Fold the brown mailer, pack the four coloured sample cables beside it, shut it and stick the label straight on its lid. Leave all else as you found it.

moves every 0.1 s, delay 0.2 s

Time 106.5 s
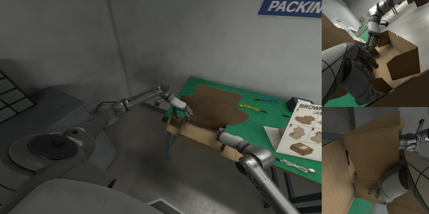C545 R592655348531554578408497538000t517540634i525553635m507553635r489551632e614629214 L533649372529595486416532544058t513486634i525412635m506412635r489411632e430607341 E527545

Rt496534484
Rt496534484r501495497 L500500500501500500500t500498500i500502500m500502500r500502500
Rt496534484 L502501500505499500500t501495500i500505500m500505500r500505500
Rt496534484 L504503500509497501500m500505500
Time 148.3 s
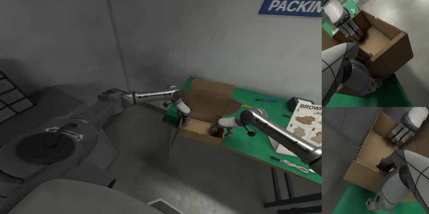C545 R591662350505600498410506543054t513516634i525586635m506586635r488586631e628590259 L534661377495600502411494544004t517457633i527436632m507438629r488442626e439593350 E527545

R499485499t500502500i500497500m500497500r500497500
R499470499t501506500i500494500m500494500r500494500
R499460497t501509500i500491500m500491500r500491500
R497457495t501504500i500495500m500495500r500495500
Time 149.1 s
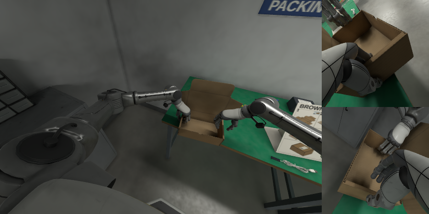C545 R588640349505600499412504548037t514523634i525576635m506576635r489577631e633581257 L534661377495600502411495544004t517457633i527436632m507438629r488442626e439593350 E527545

R458491497508523503500t500501500i500499500
R457493497508523504500t500502500i500499500m500499500
R456496498508522505500t500506499i500497500m500498500
R454500498509522505500t500499500i500501500m500501500
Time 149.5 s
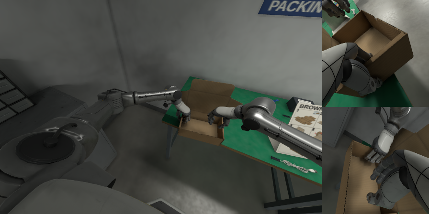C545 R572633348503600508431496572031t515527634i525574635m506575635r488575631e635583252 L534661377495600502411494544004t517457633i527436632m507438629r488442626e439593350 E527545

R453504499509522505500m500501500
R453506499509523506500
R453507499509523506500
R453508499510522506500
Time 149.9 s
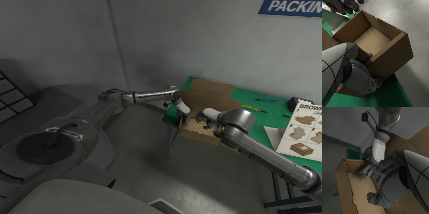C545 R553633348499598519458482589032t515527634i525574635m506575635r488575631e625602252 L534661377495600502411494545004t517457633i527436632m507438629r488442626e439593350 E527545

R456511500511520506500
R463516500513518505500
R478523500515511503500
R491527499516504501500e481524469
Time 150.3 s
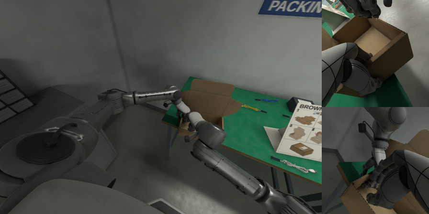C545 R535636349497594534490466594033t515526634i525575635m506575635r488575631e602625252 L534661377495600502411495545004t517457633i527436632m507438629r488442626e440593350 E527545

R498519498511501500500
R500509498
hold
hold
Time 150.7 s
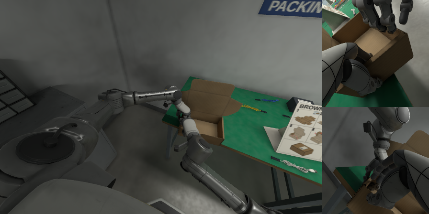C545 R531644350499587550497450587033t515526634i525575635m506575635r488575631e591636242 L534661378495600502411494544004t517457633i527436632m507438629r488442626e440593350 E527545

hold
hold
hold
R501500499
hold
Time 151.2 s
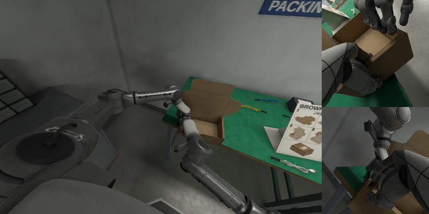C545 R531644350499587550497450587033t515526634i525575635m506575635r488575631e590637241 L534661378495600502411495544004t517457633i527436632m507438629r488442626e440593350 E527545

hold
hold
R501500502
R502502505
R502504505498500500500 L500500499
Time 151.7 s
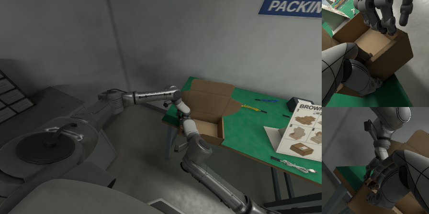C545 R531645351499587550497450587033t515526634i525575635m506575635r488575631e590637241 L534661378495600502411495544004t517457633i527436632m507438629r488442626e440593350 E527545

R501506502497500500500 L500501499
R500506501496500500500 L500502498
R500506500494500500500 L500503498
R501509501492500500500
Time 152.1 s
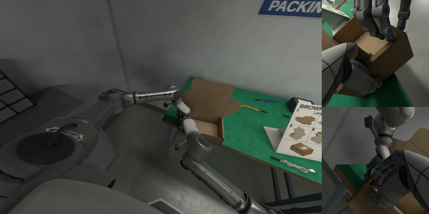C545 R532647353499588548497452588033t515526634i525575635m506575635r488575631e590636243 L534661378495600502411495544004t517457633i527436632m507438629r488442626e440593350 E527545

R502512503491500499500
R502513503493500499500i500499501
hold
hold
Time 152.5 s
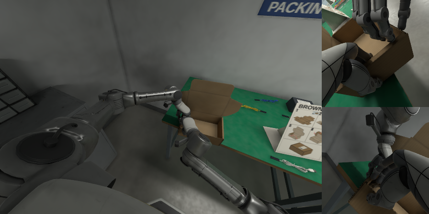C545 R532647354498591541496459591032t515526634i525574634m506575635r488575631e591634247 L535662379495600503411495544004t517457633i527436632m507438628r488442626e441594351 E527545

R502512501i500501502
R502508501 L500503499
R502503501 L500501499
R501499501 L500500499
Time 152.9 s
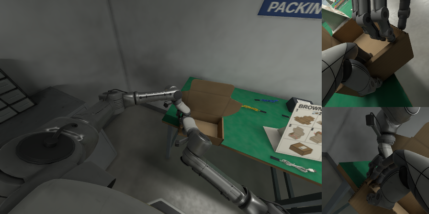C545 R532647354498591540496460591033t515526634i525575635m506575635r488575631e591634248 L535662379495600503411494544004t517457633i527436632m507438629r488441626e441594351 E527545

R500496500i500500501 L500499499
R501496505498501499500e502494511 L502498504
R504497512 L505498512
R507498518500501500500i500500499 L508498518501501499500
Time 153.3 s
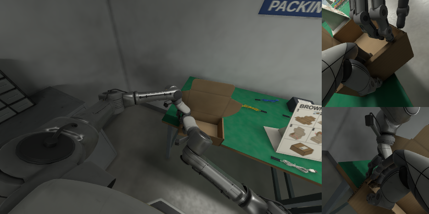C545 R532645353499592538497462592033t515526634i525575636m506575635r488575631e591633248 L534661378495600502411494545004t518456633i527436632m507438629r488441626e441593350 E527545

R508498521500502500500 L509498522501502499500
R509498523500502500500 L510499523
R508499524 L510498524500501500500
R508499523500501500500e499490516 L510499524501501500500
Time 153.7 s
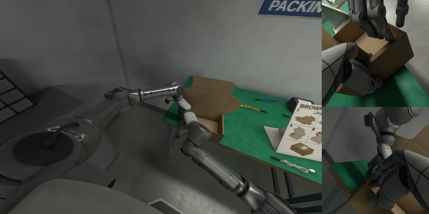C545 R535645362500593537499463593033t515526634i525575636m506575635r488575631e591630253 L537661387495600502412495546004t518456633i527436632m507438629r488441626e447592351 E527545

R509498523501502500500e499490516 L510499523501501500500
R508499519e498492513 L508498519501501500500
R506499515 L506498515501501500500
R503498508 L503498508
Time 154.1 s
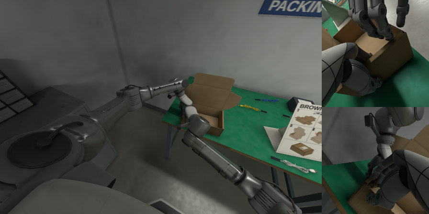C545 R538645372501593537501463593033t515526634i525575636m506575635r488575631e590626260 L542661397495600501412495548004t518456633i527436632m507438629r488441626e462589351 E527545

R501499502500501500500
hold
R499499498
hold
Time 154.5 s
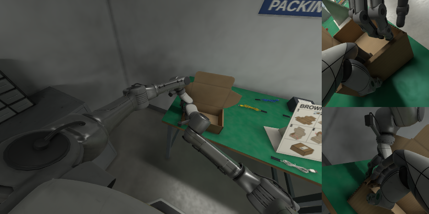C545 R539645375501593537501463593033t515526634i525575636m506575635r488575631e589625262 L543661400495600502413495549004t518456633i527436632m507438629r488441626e470587351 E527545

hold
L500498497
L500497496
hold
hold
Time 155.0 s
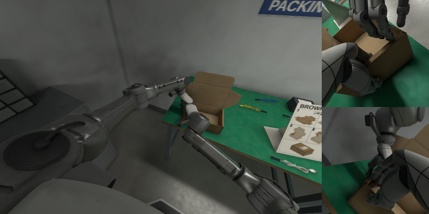C545 R539645375501593537501463593033t515526634i525575636m506575635r488575631e589625262 L543661400495600502413494549004t518456633i527436632m507438629r488441626e469587351 E527545

hold
R502502499 L500499498
R503506500 L500500498
R502508500 L500500498
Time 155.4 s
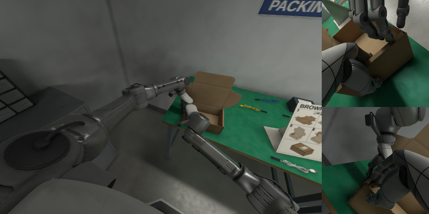C545 R539645375501593537501463593033t515526634i525575636m506575635r488575631e589625262 L543661400495600502413494549004t518456633i527435632m507438629r488441626e469587351 E527545

R502511499500500500500 L500500498
R502514500
R502517501
R502517501i500498500 L500500498
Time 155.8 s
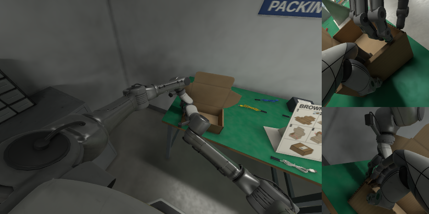C545 R540646376500592539501461592034t515526634i525576635m506575635r488575631e589626262 L543662401495600503413494548004t518456633i527436632m507438629r488441626e470587351 E527545

hold
Ri500497501
Ri500496501
hold
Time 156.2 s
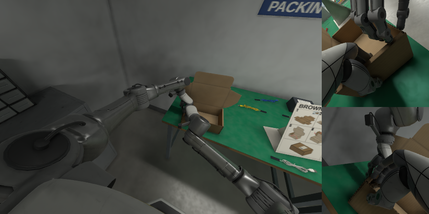C545 R540647377500591541501459591034t515526634i525577634m506575635r488575631e589627261 L543662401495600503413494548004t517457633i527436632m507438629r488441626e471587352 E527545

Ri500496501
Lt505478490i498509497m499509495r500505497
Ri500495501 L500499498t502492497i499503499m500503498r500502499
L501499498t500501500i500499500m500499500r500499500
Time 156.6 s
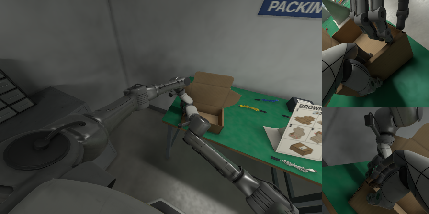C545 R540646377500591541501459591033t515526634i525576635m506575635r488575631e589627261 L543662401495600503413494548004t517457633i527436632m507438629r488441626e471587352 E527545

Ri499495501 L501498498t500499500i501500500m500499500r501500500
Lt500498500m500500501r500501500
Li500501500m500501500r500501500
Lm500502500
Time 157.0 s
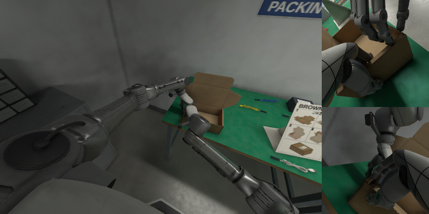C545 R540646377500591541501459591033t515526634i525576636m506575635r488575631e589627262 L543661401495600503413494548008t517460634i527435632m507437629r488441626e470587352 E527545

Ri500495499 Lt501496498
Lt501495498
Lt501494498m500501499
Lt501494498i499501499
L500500501t501493498m500502499
L500501502
Ri500494499 Lt500499500i499497502m499492506r500491505
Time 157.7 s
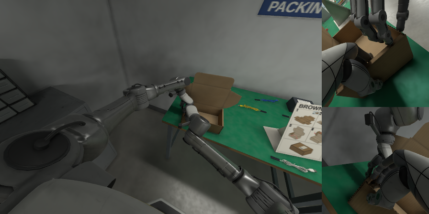C545 R540646377500591541501459591033t515526634i525575636m506575635r488575631e589627262 L543661401495600503413495549007t517460633i527435632m507438629r488441626e470587352 E527545

Lt500498499i498494503m499491506
Lt500495498i498496502r500494503
Lt499507501i499500502m500501502r500498501
R502511500t500498500i499496500m500502500r500502500 Lt498509502i500503501m500503501
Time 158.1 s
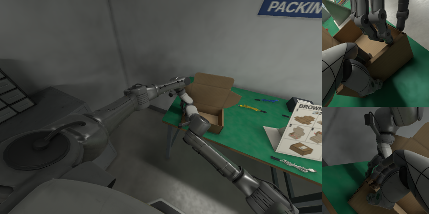C545 R540647377500591541501459591033t515526634i525576635m506575635r488575631e589627262 L543661401495600503413495549013t517459633i525431634m506431634r488433631e471587352 E527545

R502501500 Lt498509501
R502490499 Lt499503501
R505479493496501499500i499497500e511488508 Lt500499500
R510473482495501499500i500502500
